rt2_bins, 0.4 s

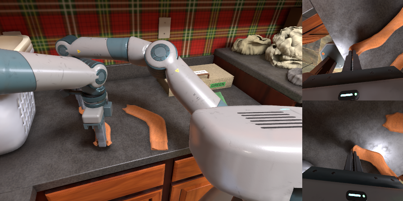R 742 -53 57, 0 -1 -100, -95 -30 0, 3. L 499 -13 55, 1 -1 -100, 77 -63 1, 4. Base. Camera 65 163 524, 61 -56 -55, -66 -75 2

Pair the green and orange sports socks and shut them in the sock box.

0 100 75 152 129 127 126 255 107 76 152 129 127 126 242 128 128 128
